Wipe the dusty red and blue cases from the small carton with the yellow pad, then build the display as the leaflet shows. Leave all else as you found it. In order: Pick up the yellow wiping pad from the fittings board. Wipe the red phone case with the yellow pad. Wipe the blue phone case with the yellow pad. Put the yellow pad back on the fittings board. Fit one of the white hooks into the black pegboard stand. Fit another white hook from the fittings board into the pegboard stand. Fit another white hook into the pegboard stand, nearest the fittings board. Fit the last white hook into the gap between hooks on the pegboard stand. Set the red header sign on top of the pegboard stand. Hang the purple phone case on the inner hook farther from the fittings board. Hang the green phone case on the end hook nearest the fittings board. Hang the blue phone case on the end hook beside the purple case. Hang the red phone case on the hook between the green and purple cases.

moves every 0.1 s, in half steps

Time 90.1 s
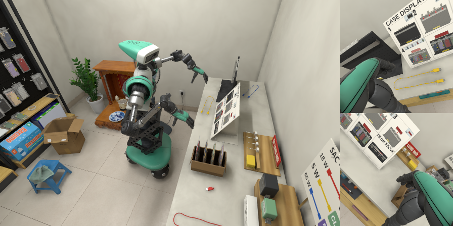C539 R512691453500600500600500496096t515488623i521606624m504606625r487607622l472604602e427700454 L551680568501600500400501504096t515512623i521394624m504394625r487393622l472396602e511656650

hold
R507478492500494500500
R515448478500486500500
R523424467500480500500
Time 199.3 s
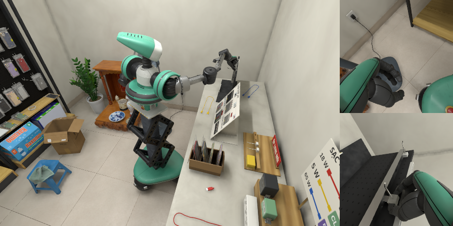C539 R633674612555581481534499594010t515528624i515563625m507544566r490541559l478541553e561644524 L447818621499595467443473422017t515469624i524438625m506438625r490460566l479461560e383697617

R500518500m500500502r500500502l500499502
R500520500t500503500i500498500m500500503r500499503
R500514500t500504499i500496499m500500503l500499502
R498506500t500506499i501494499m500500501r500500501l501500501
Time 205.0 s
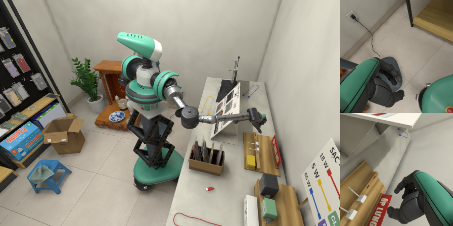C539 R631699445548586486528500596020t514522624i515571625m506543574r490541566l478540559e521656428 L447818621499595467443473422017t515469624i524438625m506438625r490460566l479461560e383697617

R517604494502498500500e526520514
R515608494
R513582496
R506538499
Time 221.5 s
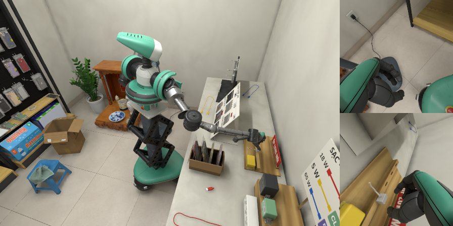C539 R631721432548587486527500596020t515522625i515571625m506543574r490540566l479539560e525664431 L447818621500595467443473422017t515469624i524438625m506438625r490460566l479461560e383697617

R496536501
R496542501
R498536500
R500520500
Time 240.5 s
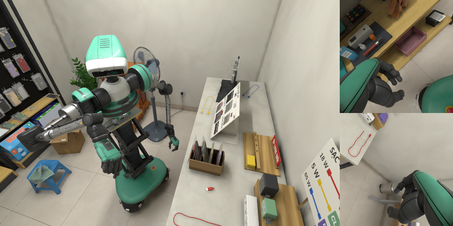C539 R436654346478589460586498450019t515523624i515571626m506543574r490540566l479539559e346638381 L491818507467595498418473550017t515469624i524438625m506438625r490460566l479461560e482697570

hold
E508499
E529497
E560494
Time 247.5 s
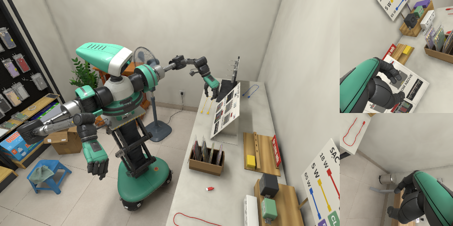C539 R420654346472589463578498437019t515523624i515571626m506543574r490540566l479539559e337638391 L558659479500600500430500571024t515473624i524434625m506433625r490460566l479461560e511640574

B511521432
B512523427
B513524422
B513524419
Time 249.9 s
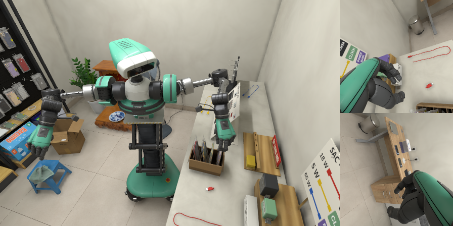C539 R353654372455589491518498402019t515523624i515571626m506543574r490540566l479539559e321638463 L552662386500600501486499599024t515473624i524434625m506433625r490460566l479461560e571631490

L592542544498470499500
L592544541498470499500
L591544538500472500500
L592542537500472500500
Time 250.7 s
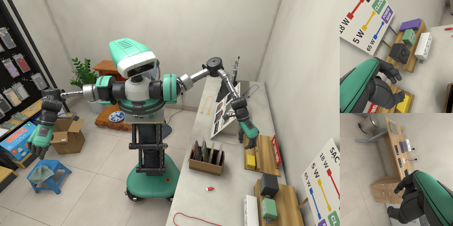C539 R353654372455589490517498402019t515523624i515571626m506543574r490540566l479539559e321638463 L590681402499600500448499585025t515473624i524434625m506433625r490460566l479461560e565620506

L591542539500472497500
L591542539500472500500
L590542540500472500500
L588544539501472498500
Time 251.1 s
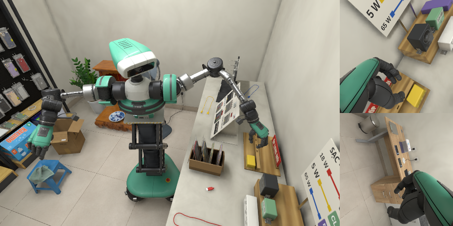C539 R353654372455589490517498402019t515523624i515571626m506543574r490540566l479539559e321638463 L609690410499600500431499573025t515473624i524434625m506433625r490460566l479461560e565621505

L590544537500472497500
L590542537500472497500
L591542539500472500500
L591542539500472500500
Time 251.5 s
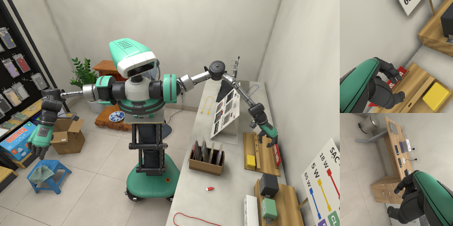C539 R353654372455589490517498402019t515523624i515571626m506543574r490540566l479539559e321638463 L631701419499600500417499555025t515473624i524434625m506433625r490460566l479461560e568625501

L591544539500472497500
L588544539500472497500
L588544539501472498500
L590542537501472498500
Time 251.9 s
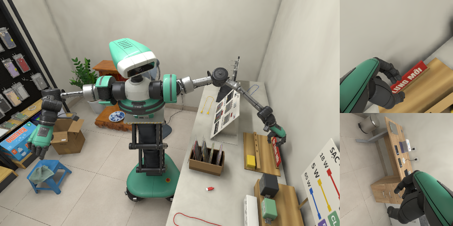C539 R353654372455589490517498402019t515523624i515571626m506543574r490540566l479539559e321638463 L650710427499600500407499537025t515473624i524434625m506433625r490460566l479461560e571632494

L585540534500474497500
L553526522500484497500
hold
L502498501500498500500
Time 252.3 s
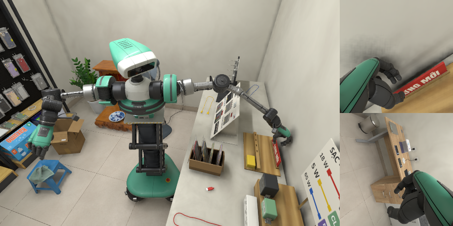C539 R353654372455589491517498402019t515523624i515571626m506543574r490540566l479539559e321638463 L660715431500600500404500528025t515473624i524434625m506433625r490460566l479461560e572640488

hold
hold
hold
hold
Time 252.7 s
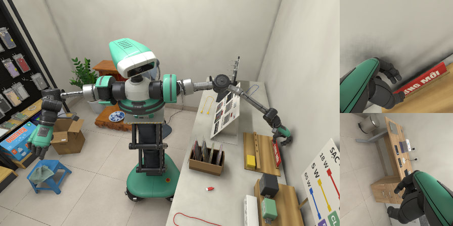C539 R353654372455589491517498402019t515523624i515571626m506543574r490540566l479539559e321638463 L659714431500600500404500527025t515473624i524434625m506433625r490460566l479461560e572640488

L500522490500502500500
L499542484
L500554487
L502548497
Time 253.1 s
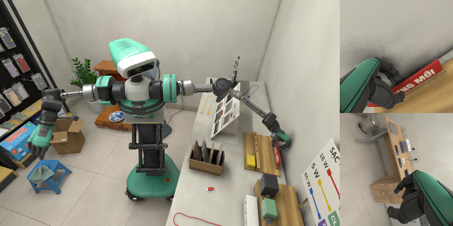C539 R353654372455589490517498402019t515523624i515571626m506543574r490540566l479539559e321638463 L659723428500600500404500528024t515473624i524434625m506434625r490460566l479461560e573644484

L503532500
hold
Lm500497501
L502500501500500500500t500496500i500503500m500501501
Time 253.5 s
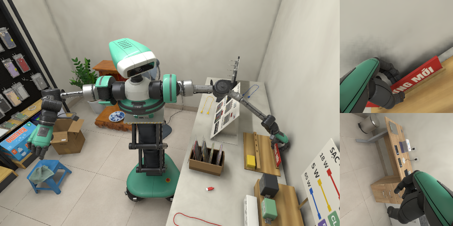C539 R353654372455589490517498402019t515523624i515571626m506543574r490540566l479539559e321638463 L659725428500600500404500528024t515473624i524434625m506435625r490460566l479461560e573646483

Lt500494500i500505500m500504500
Li500505500m500505500
Lt500495500i500505500m500506500
L498498499t500496500i500505500m500505500
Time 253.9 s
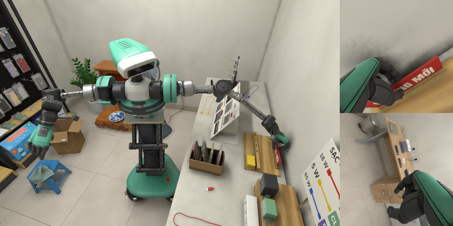C539 R353654372455589491517498402019t515523624i515571626m506543574r490540566l479539559e321638463 L660726428500600500404500528011t515466624i524440626m506441626r490460566l479461560e573646483

Lt500496500i500506500m500506500
Lt500495500i500506500m500506500
L500500500t500495500i500506500m500505500
Lt500498500m500501500
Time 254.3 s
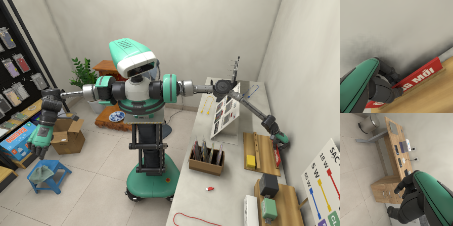C539 R353654372455589490517498402019t515523624i515571626m506543574r490540566l479539559e321638463 L660725428500600500404500528002t515463625i524446626m506446626r490460566l479461560e573646483

Lt501495498i499502499m500503498l500500499
Lt501489496i498504498m500505497r500500497l500500498
Lt501486495i498505497m499506497l501500497
Lr500500497
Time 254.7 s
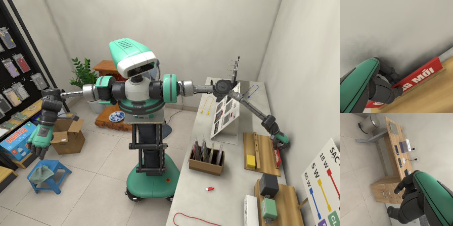C539 R353654372455589491517498402019t515523624i515571626m506543574r490540566l479539559e321638463 L660725428500600500404500528001t515462624i523446625m506446625r490460563l479461557e573646483

Lt501487496i499507498m499507497r500500497l501499497
Li499507498r500500497
Lr500500497l500500498
Lr500500497l500500498
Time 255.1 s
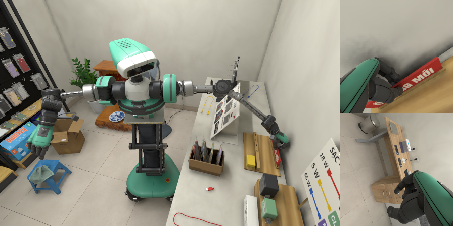C539 R353654372455589490517498402019t515523624i515571626m506543574r490540566l479539559e321638463 L660725428500600500404500528000t515462625i524447626m506447626r490460560l479460554e573646483

L500492500
L500456500t502486495r500499497l500499498
L498414499500502500500
L489390494500510497500
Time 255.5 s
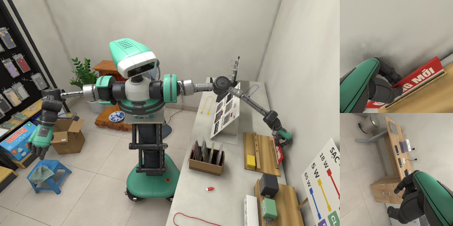C539 R353654372455589491517498402019t515523624i515571626m506543574r490540566l479539559e321638463 L659714428500600500404500529000t515462624i524447626m506447626r490459557l479459552e572642486

L479388492498520496500r499499499l500499499
L474390488496526495500
L474392488496526495500
L475392486498526496500t501487495r500498499
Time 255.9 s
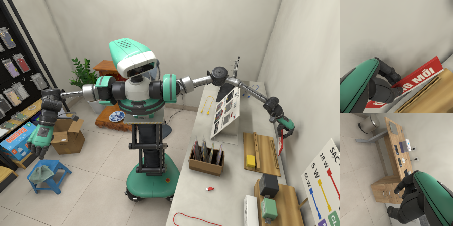C539 R353654372455589491517498402019t515523624i515571626m506543574r490540566l479539559e321638463 L654691426505600498411505546000t515462624i524447626m506447626r490458556l478459551e570631495

L477392488498526496500
L476392489498526496500
L474392488495526496500
L474392488495526496500
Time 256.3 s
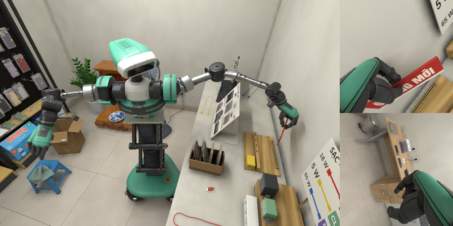C539 R353654372455589491517498402019t515523624i515571626m506543574r490540566l479539559e321638463 L649668423508600495422510561000t515462624i524447626m506447626r490457556l478459551e568627501

L476394489498526496500
L476394489498526496500
L475394486496526495500
L475392486496526495500
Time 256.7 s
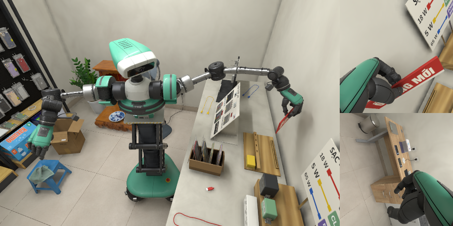C539 R353654372455589491517498402019t515523624i515571626m506543574r490540566l479539559e321638463 L645648421510599492433513573000t515462624i524447626m506447626r490457556l478459551e568625502

L478400489498524496500
L485438494498514499500
hold
hold
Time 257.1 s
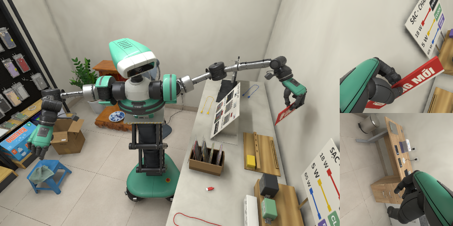C539 R353654372455589491517498402019t515523624i515571626m506543574r490540566l479539559e321638463 L641635420511599489442515580000t515462624i524447626m506447626r490457556l478459551e568624498

hold
hold
B500500501
B497500508
L500498500 B493501523
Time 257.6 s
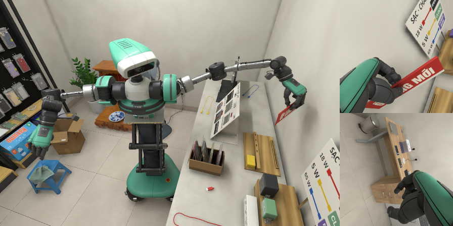C539 R354654372455589490518498402019t515523624i515571626m506543574r490540566l479539559e321638463 L642635421511599489441515579000t515462624i524447626m506447626r490457556l478459551e568624500

B488502539
B483503553
B479503564
B477503571
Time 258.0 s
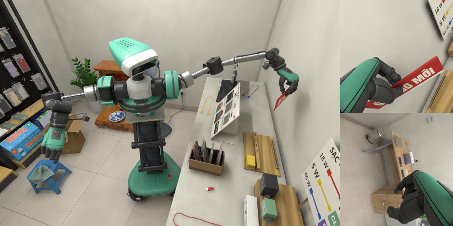C539 R374654366457589484532498405019t515523624i515571626m506543574r490540566l479539559e328638452 L652635457513599491430515570000t515462624i524447626m506447626r490457556l478459551e567624524

B477502572
B479502569
B481502563
B484502552
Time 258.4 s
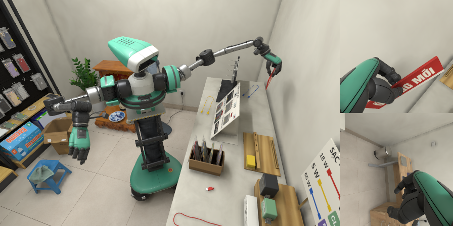C539 R401653365461589475550498414019t515523624i515571626m506543574r490540566l479539559e339638438 L655635509514599493418516555000t515462624i524447626m506447626r490457556l478459551e559624557

B488502538
B493501522
B497502511
B499504514
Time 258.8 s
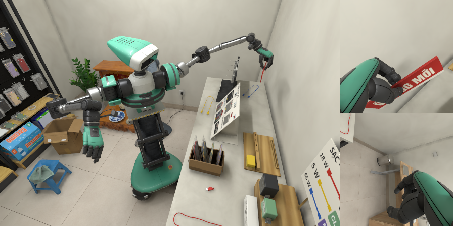C539 R412653366463589472557498418019t515523624i515571626m506543574r490540566l479539559e345638434 L654635529515599494414516548000t515462624i524447626m506447626r490457556l478459551e555624569

B499509528
B497514545
L506504508500502500500 B495519557
B494522566
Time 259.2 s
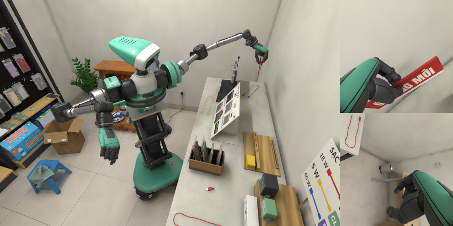C539 R429654364466589470565498424019t515523624i515571626m506543574r490540566l479539559e359638426 L655634550515599497410515540000t515462624i524447626m506447626r490457556l478459551e552624585

B494524571
B494523572
B494522569
L495496497 B495519561
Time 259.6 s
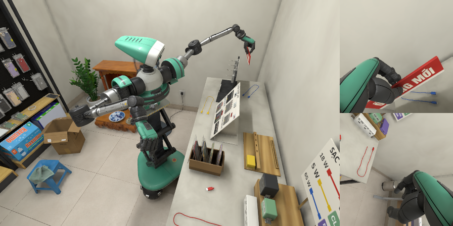C539 R469653372473589463579498438019t515523624i515571626m506543574r490540566l479539559e386638417 L652635600516599500404515522000t515462624i524447626m506447626r490457556l478459551e543624612

B496516549
B497511535
B498506519
hold
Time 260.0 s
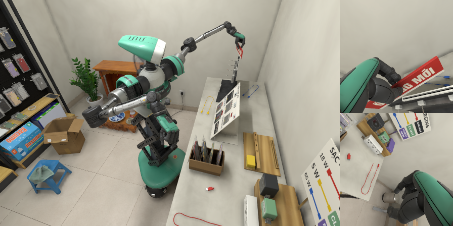C539 R492653381478589459586498449019t515523624i515571626m506543574r490540566l479539559e402638414 L643635631516599501402515509000t515462624i524447626m506447626r490457556l478459551e535624626

hold
hold
hold
hold
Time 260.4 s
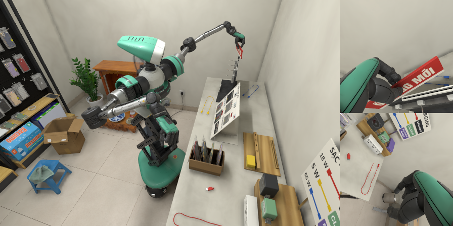C539 R491654380478589460586498449019t515523624i515571626m506543574r490540566l479539559e401638414 L642635630516599502402516508000t515462624i524447626m506447626r490457556l478459551e535624625

hold
hold
hold
L498500496500502498500
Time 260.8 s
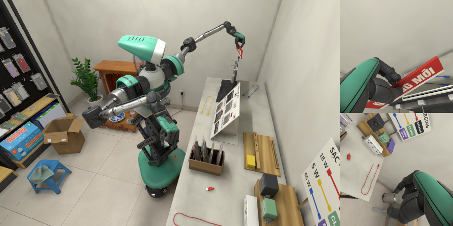C539 R492654380478589460586498450019t515523624i515571626m506543574r490540566l479539559e401638414 L642635631516599502402515508000t515462624i524447626m506447626r490457556l478459551e535624626

L491514487502512494500
L486530475503524490500
L482538469505530488500
L482542469503528488500
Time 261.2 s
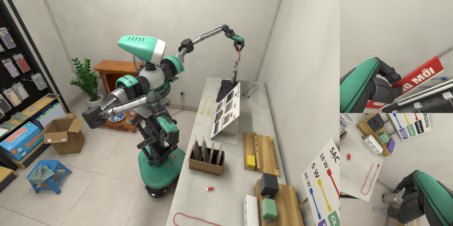C539 R492654380478589460586498449019t515523624i515571626m506543574r490540566l479539559e401638414 L641639627521598502404520520000t515462624i524447626m506447626r490457556l478459551e529628630

L494546470501522490500
L509548475502516494500
L511536485
L506520496500504498500
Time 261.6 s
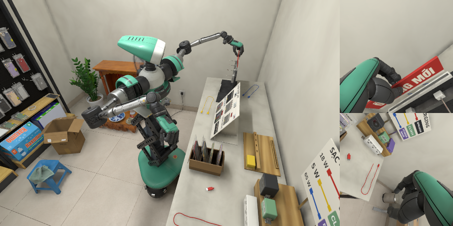C539 R492654380478589460586498449019t515523624i515571626m506543574r490540566l479539559e401638414 L641649621528596500410526534000t515462624i524447626m506447626r490457556l478459551e526632632

L500506500
L498500500500500500500
hold
hold
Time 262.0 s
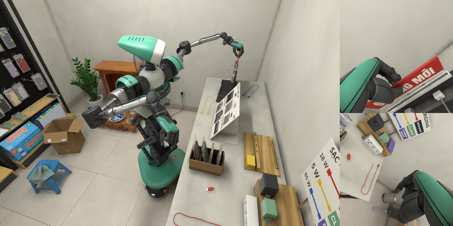C539 R492654380478589460586498449019t515523624i515571626m506543574r490540566l479539559e401638414 L641650621528596500410526534000t515462624i524447626m506447626r490457556l478459551e526632632

L500502504498500498500
L498504506
L496504508498500498500
L496502508498500498500
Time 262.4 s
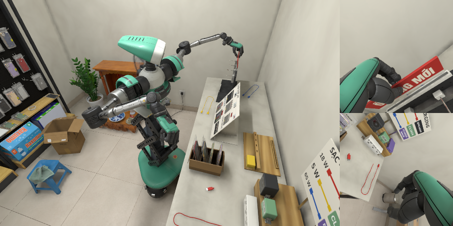C539 R492654380478589460586498449019t515523624i515571626m506543574r490540566l479539559e401638414 L641651622529596499410528534000t515462624i524447626m506447626r490457556l478459551e525633633

hold
hold
Lt501488496i498507497m500508496
hold
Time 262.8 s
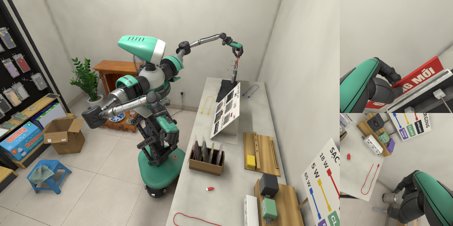C539 R492654380478589460586498449019t515523624i515571626m506543574r490540566l479539559e401638414 L641651623530595498410529534000t515462624i524447626m506447626r490457556l478459551e525633633

L498502500
L498504500502502498500
L500508500
L500510500
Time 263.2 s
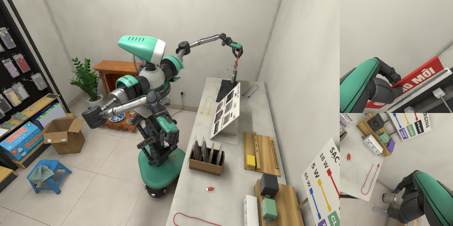C539 R492654380478589460586498449019t515523624i515571626m506543574r490540566l479539559e401638414 L641652623530595499411529535000t515462624i523447625m507447626r490457556l478459551e524634633

L500510500
L498508500
hold
L496500500
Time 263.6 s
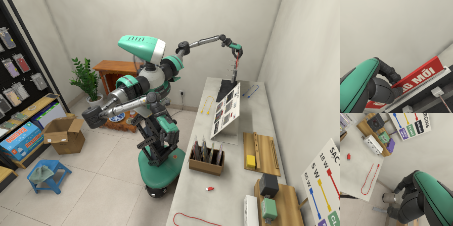C539 R492654380478589460586498449019t515523624i515571626m506543574r490540566l479539559e401638414 L640654623530595499411529535000t515462624i523447625m507447626r490457556l478459551e524634634

hold
L504500498505500510500
L514500495507500522500
L519502491510498527500
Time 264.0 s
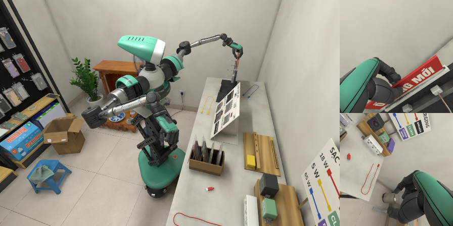C539 R491653380478589460586498449019t515523624i515571626m506543574r490540566l479539559e401638414 L641654623524597501409522536000t515462624i523447625m507447625r490457556l478459551e528633632

L519502491510498525500
L512502493507498516500
hold
hold
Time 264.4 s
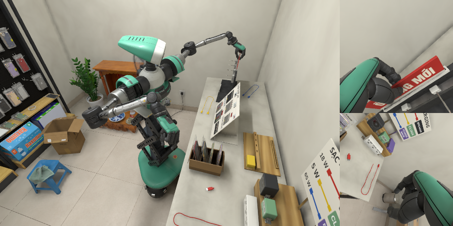C539 R492654380478589460586498450019t515523624i515571626m506543574r490540566l479539559e401638414 L643655621511599506407509535000t515462624i523447625m507447626r490457556l478459551e536633628

hold
hold
hold
L500498494498500502500
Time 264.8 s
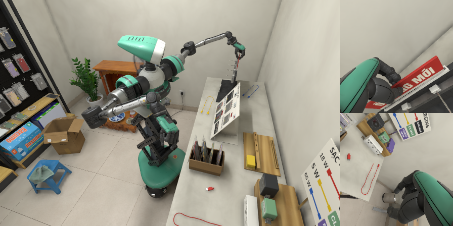C539 R492654380478589460586498449019t515523624i515571626m506543574r490540566l479539559e401638414 L643654622512599506407509535000t515462624i523447625m507447626r490457556l478459551e536633628

L497496490496500502500
L498500494496500502500
L500502500494500502500
L502506502492500502500
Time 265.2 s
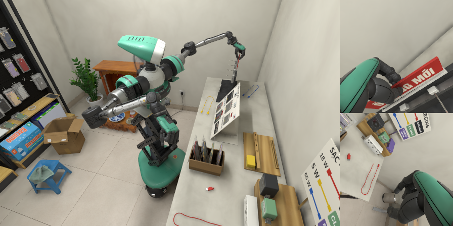C539 R492654380478589460586498450019t515523624i515571626m506543574r490540566l479539559e401638414 L643655621510599503407508535000t515462624i523447625m507447625r490457556l478459551e537633627

L502508502494500502500
L500510502496500502500
L500512500
L500508500
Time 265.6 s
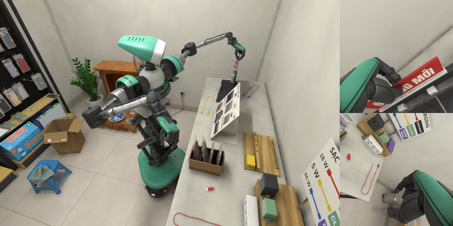C539 R492654380478589460586498450019t515523624i515571626m506543574r490540566l479539559e401638414 L643657621509600500406508534000t515462624i523447625m507447625r490457556l478459551e537634627

hold
hold
Lt502491497i499504498m499506497
L498500498t501497499i500501499m500502499
Lt500501500i500499500m500499500
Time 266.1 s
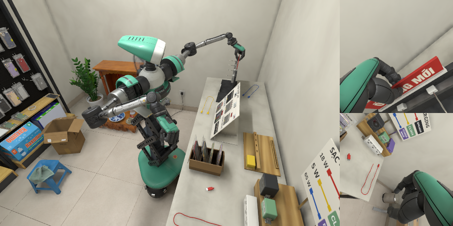C539 R492654380478589460586498449019t515523624i515571626m506543574r490540566l479539559e401638414 L643657621509600500407508535001t515463624i523446625m507447626r490457556l478459551e537634627

Lt500501500i500499500
Lt500501500i500498500m500498500
Lt500502500i500497500m500497500
Lt500505500i500494500m500493500r500501501l500501501
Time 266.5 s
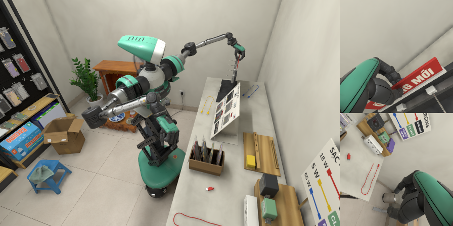C539 R492654380478589460586498449019t515523624i515571626m506543574r490540566l479539559e401638414 L643657621509600500407508535007t514465624i523443625m507444626r490457556l478459551e537634627

Lt501506500i500493500m500492500r500501502l501502503
Lt501503500r500502506l500502505
Lm499497500r500501504
L500494500r500503504l500500502
